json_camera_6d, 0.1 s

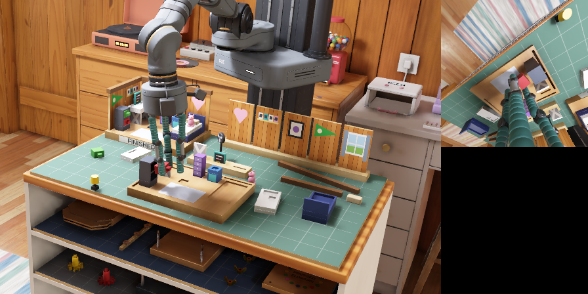R -117 45 1406, 5 93 35, -94 -7 32, 33. Base. Camera 681, 7 -92 -38
{"arm": {"position": [-0.117, 0.045, 1.406], "rotation": [-0.325, 0.347, -0.880, -0.944, -0.074, 0.320], "gripper": 0.033}, "base": [0.000, 0.000, 0.000]}

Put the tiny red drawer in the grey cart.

{"arm": {"position": [-0.117, 0.064, 1.414], "rotation": [-0.324, 0.338, -0.883, -0.945, -0.073, 0.319], "gripper": 0.029}, "base": [0.000, 0.000, 0.000]}
